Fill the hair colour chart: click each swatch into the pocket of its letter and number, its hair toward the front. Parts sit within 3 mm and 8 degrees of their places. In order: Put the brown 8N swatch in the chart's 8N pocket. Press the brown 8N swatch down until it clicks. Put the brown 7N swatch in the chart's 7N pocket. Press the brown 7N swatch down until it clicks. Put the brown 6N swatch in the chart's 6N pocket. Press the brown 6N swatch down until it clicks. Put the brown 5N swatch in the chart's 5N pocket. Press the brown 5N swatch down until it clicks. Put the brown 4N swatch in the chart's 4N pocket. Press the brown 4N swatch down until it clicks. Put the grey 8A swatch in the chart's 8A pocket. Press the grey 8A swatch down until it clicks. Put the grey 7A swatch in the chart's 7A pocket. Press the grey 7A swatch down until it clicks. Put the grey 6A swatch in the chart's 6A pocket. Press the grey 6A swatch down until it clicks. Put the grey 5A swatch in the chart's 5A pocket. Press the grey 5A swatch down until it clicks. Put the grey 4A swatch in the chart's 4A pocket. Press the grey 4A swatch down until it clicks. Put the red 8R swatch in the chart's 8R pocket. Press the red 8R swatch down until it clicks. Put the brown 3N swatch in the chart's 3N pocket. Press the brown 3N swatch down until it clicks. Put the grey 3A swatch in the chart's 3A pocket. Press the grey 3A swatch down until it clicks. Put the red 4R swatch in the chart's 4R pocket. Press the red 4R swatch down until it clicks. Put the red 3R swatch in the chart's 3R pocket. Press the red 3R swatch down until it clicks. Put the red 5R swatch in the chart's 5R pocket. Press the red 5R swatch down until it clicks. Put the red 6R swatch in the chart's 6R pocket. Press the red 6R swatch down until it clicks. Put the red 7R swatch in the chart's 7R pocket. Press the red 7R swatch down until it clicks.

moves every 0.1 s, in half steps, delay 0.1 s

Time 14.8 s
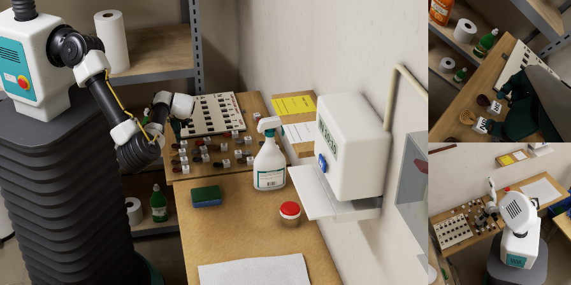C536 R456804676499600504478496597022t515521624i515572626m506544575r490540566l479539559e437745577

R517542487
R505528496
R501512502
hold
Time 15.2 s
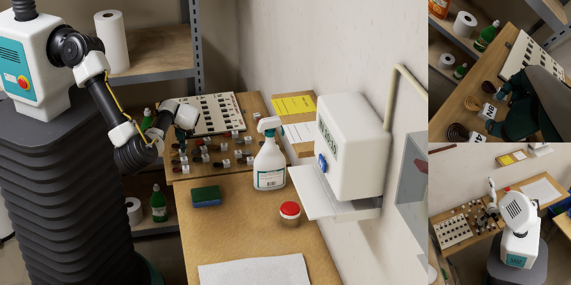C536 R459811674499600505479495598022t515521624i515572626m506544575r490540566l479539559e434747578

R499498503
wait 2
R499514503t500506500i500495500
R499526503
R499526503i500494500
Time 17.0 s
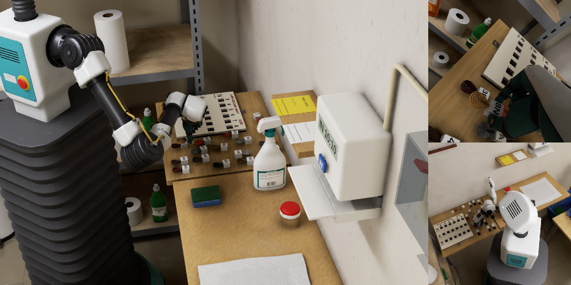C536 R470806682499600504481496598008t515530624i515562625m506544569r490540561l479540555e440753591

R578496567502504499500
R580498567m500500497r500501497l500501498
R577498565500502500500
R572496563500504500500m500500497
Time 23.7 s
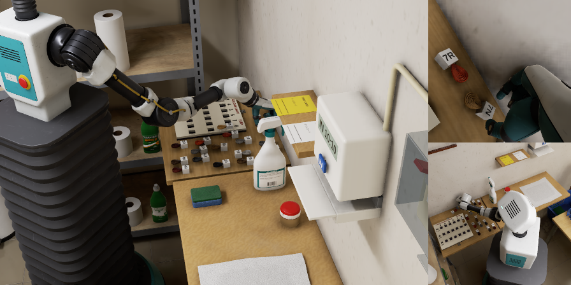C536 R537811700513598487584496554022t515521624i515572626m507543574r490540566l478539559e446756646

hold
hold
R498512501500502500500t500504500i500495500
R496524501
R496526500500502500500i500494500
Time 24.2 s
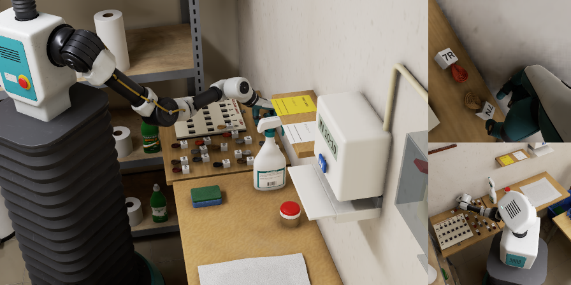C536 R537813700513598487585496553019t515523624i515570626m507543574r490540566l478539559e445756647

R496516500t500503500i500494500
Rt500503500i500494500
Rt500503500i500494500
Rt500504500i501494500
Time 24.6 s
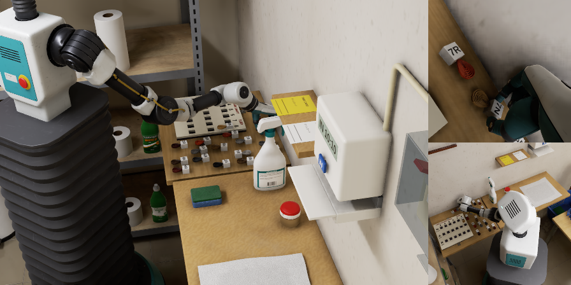C536 R537816701513598487585496553012t515526624i515563626m507543574r490540566l478539559e445756648

R497494499t500504500i501494500
R497482499t500503499i501495498
R496468500500498500500t500508498i501491497m500501498r500501498l501500498
R483454506502486499500t501514496i502486495m500500497r500500497
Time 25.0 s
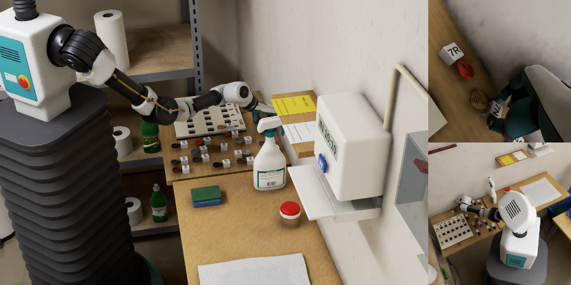C536 R537815700513598487585496553010t515527624i516560626m507543574r490540566l478539559e445756647

R465450515500470500500t501515496i502487495m500500497l501500497
R447458524500454500500t502516496i502486495m500500497r500500497
R435474532500442500500m500500497r500500497l501500498
R430488534500436500500m500500497r500500497l500500498
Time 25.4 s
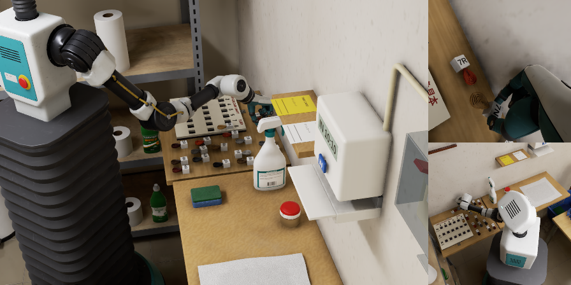C536 R529807704515598491570496571009t515528624i516559625m507544570r490540562l479539556e443760640

R428494537500434500500
R428498535501434502500m500500497r500500497l500500498
R428498537501434502500
R428498537501434502500m500500497r500501497l500501498
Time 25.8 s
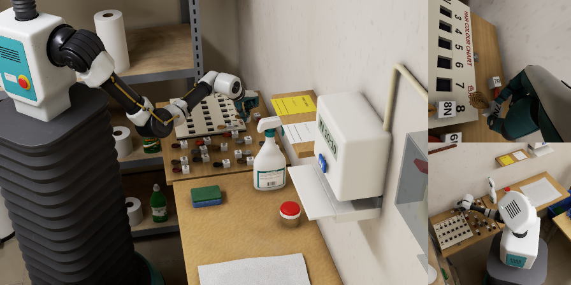C536 R515806712518598498532496595009t515528624i516559625m507544567r490540559l479539554e441761636

R432500536500436500500
R441508530500446500500m500501498l500501499
R453516524501458502500
R473520512501476502500m500501498r500501499l500501499
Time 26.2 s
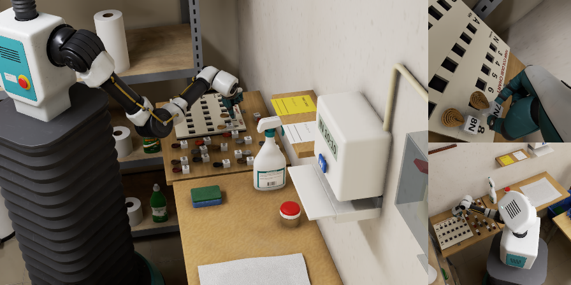C536 R503808718518598505492496600009t515528624i516559625m507544564r490541557l478540552e441761639

R489516504
R496510500
Rr499502499
hold
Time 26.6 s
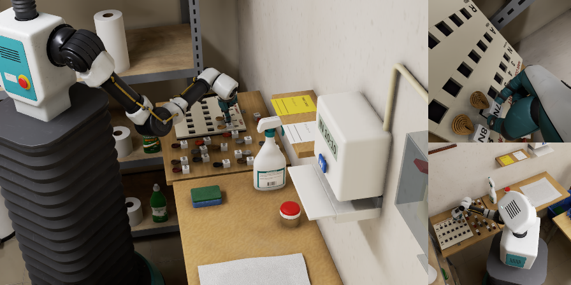C536 R501811719517598507485496599009t515528624i516559625m507545563r490542556l478541551e441761639

R498496501
hold
R498500501
R497506503498502501500
R497510503
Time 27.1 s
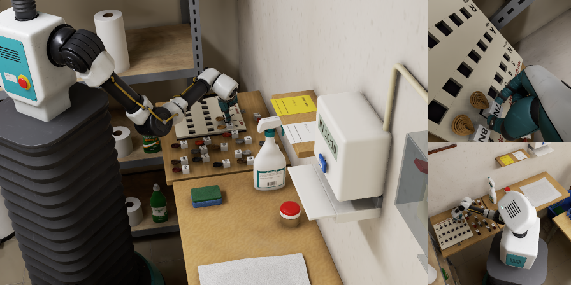C536 R501811720516598507485496599009t515528624i516559625m507545563r490543556l478541551e440761640

R497512503
R497510499
R497504499
hold
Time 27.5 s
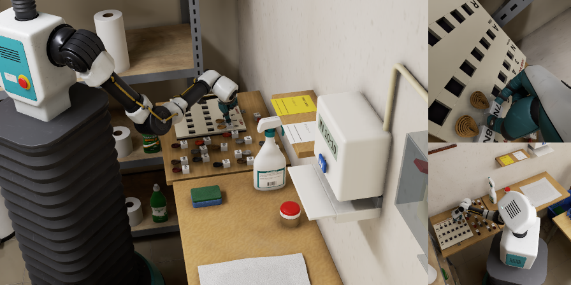C536 R501814720516599506486497599009t515528624i516559625m507545563r490543556l478541551e440761641

hold
R499498496t501508498i501493498
R500498494t500499500i500499500
Rt500498500i500502500
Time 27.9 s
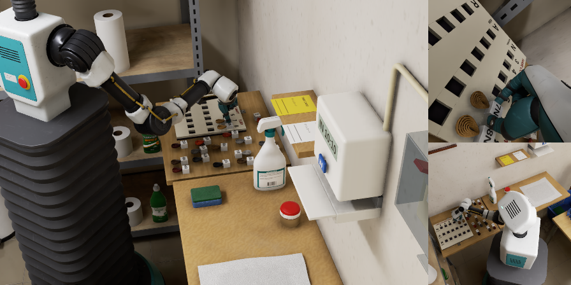C536 R501814720516599506486497599010t515528624i515560626m507545563r490543556l478541551e440761641

R499498496t500495500i500503499
Rt500493500i500508499m500500502r500499502l500499502
R497494497t500492500i500508499m500497504r501497503l501497503
R499474496499500503500t500491501m499499509r500499505l501498505
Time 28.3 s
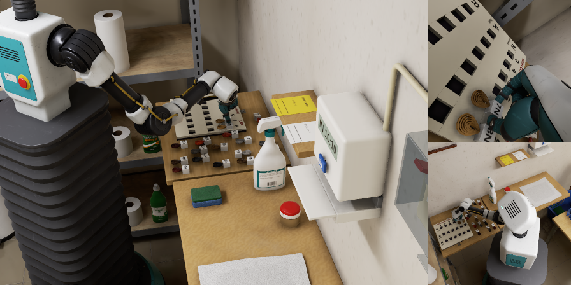C536 R501814720516599506486496599013t515527623i515566625m507545564r490542557l478541552e440761640

R498456501498500505500t500490501i500502500m499499507r500499503
R499464520500500511500t500491501i500500501m500501506r500501505
R497484537500500517500t500499501m500500502r500499505l500500502
R497502533499498522500t500505500i500499500m500500502
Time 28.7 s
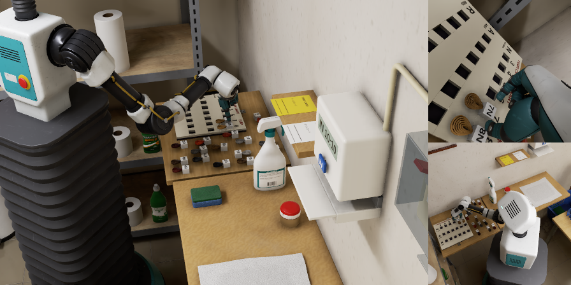C536 R501809721511599505486496599025t515518624i515571625m506543572r490541562l479539556e443758644

R496510518499498520500t500506500m500500502r500500502l500500502
R498526501t500505500r500500501
R497534491500500504500l501500502
R494536489
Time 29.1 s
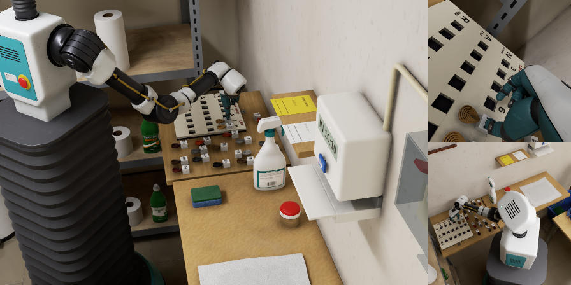C536 R501811725500600504486496599020t517522625i516570625m506543574r490541566l478539558e446755650

Rt498503499
Rt498501500
hold
Rt498499501
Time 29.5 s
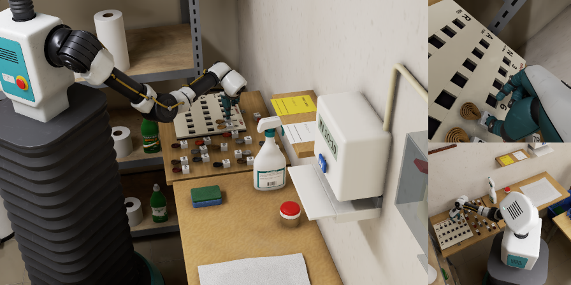C536 R501811724500600503486497599016t516526623i516570625m507543574r490540566l479539560e446754650

R492520501t497495501i500503500
R493498505
R494484500t497494502
R495478487t498494501
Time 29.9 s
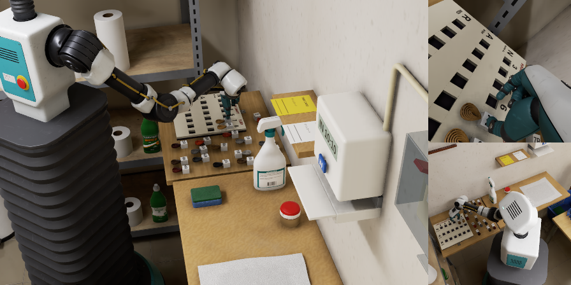C536 R500811724499600503486497599020t514523624i516572625m507543574r490540566l479539560e446755649

R494480460504504499500t500499500
R490486431502506499500t502501499
R490492408500508500500t502502500
R491496399500510500500
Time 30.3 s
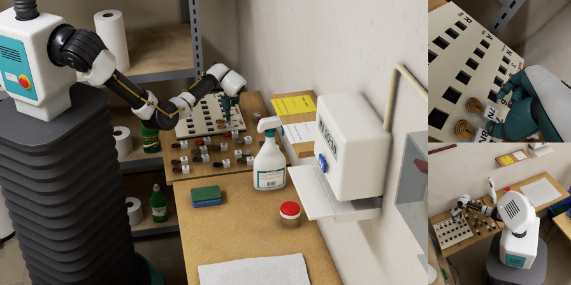C536 R500808715500600504489496599023t514520624i516573625m507543574r490540566l479539560e446759633

R490498397500510500500
R487498396500510500500
R488498398500510500500
R488500398501510502500
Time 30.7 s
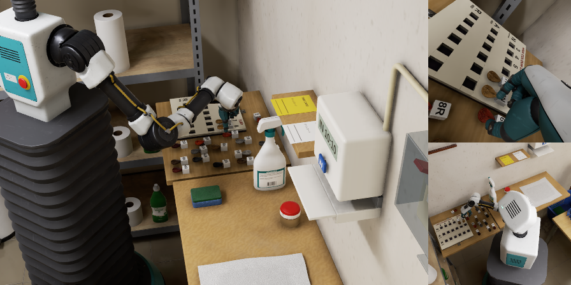C536 R498808694500600504496496600022t515521625i516573625m507543574r490540566l479539560e447755606

R491506416501508502500
R493514451
R496516482
hold
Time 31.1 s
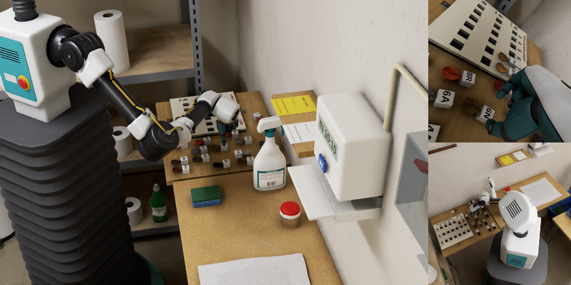C536 R497810679500600505500495600022t515521625i516573625m507543574r490540566l479539560e449748593

hold
hold
hold
R498512501t500505500i499496500
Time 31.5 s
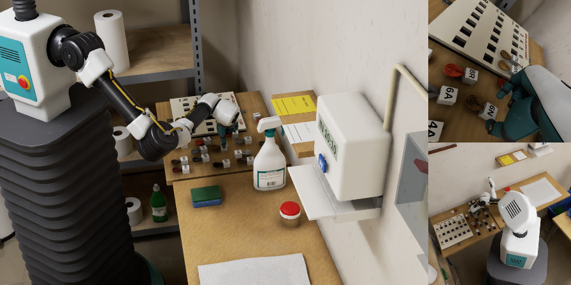C536 R496811679500600505500495600022t515521625i516573625m507543574r490540566l479539560e448748593

R499524503497502499500
R499526503t500505500i500496500
R499516503t500505500i500496500
Rt500505500i500496500
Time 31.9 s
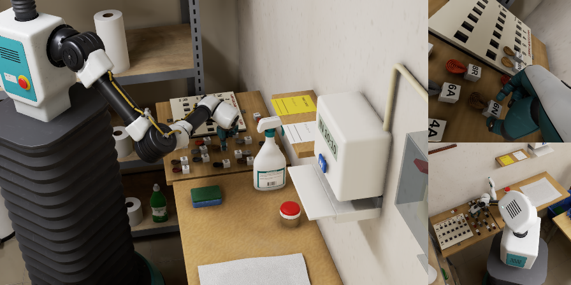C536 R497816679500600504501496600015t515526625i515569625m507543574r490540566l479539560e446751596

Rt500505500i500496500
Rt500505500i500495500
R498494501t500505500
R499476503t500504499i500497499
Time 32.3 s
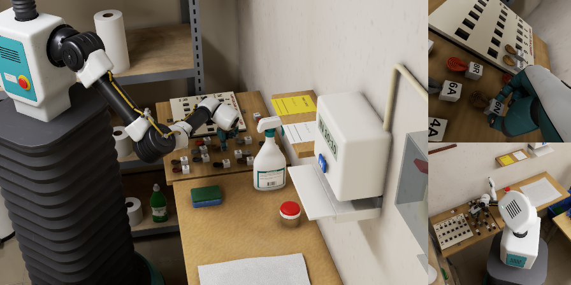C536 R497816679500600504501496600008t515531625i515565626m507543574r490540566l479539560e446751596

R499458509t501509497i502491497m500500498r500500498l500500498
R500448540500496500500t501514495i502486496m500500497r500500497
R503454573500494500500m500500497l501500497
R506470598500492500500t501514496i502486496m500500497r500500497
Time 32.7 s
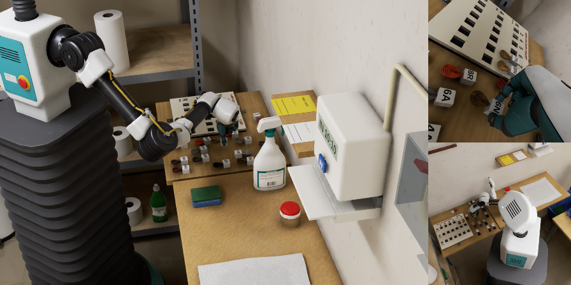C536 R497809684500600504500496600007t515533624i515564625m507543572r490540564l479539558e448752600

R505486607500490500500m500500497r500500497l501501497
R505494611500490500500m500500497
R505496611500490500500m500500497r500500497l500500498
R506496609502490499500m500500497l500500498
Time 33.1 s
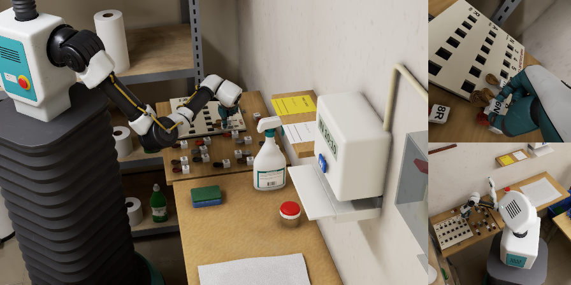C536 R498806705499600504493496600006t515533624i515564625m507543568r490540561l479540555e446759628

R504498605502490499500m500500497r500501497l500500498
R504504592499492498500
R502512576499494498500m500500497l500501498
R499518545m500501498r499501498
